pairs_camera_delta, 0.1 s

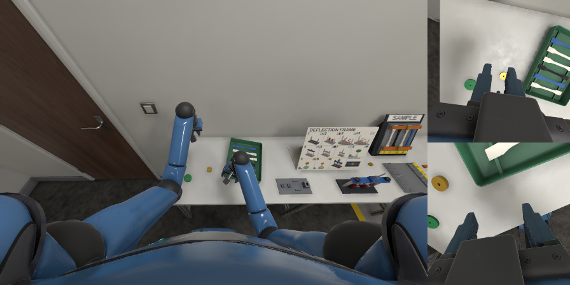R 91 197 822, -12 56 82, 90 40 -14, 72. L -98 -54 787, 7 32 95, 100 -2 -7, 24. Base. Head 0 54. Camera 897, 0 -59 -81

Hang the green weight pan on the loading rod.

R: position x=-24 y=-2 z=+4 rotation rx=+1.5 ry=-5.7 rz=-7.0 | L: position x=+0 y=+0 z=+0 | base forward=+0 left=+0 turn_left=+0.0
